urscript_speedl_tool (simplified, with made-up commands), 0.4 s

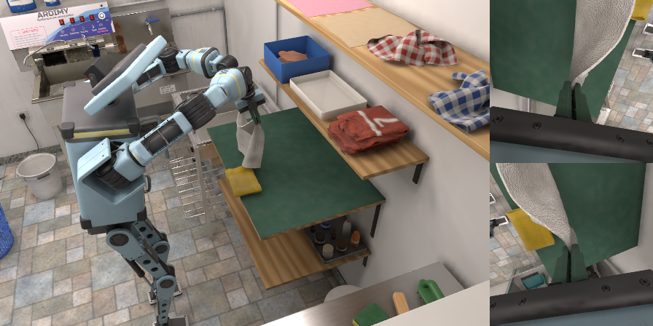R 2 913 1375, 27 96 -2, 93 -25 28, 3. L -70 955 1566, 20 98 6, -94 21 -28, 3. Base. Camera 2092, -3 64 77, 100 5 0

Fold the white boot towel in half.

right: speedl(in_tool([-0.045, 0.007, 0.012, 0.00, -0.04, 0.00]), a=5)
right: rq_move(248)
left: speedl(in_tool([0.002, -0.011, -0.001, 0.00, 0.00, 0.00]), a=5)
left: rq_move(255)
set_base([0.000, 0.000, 0.000])
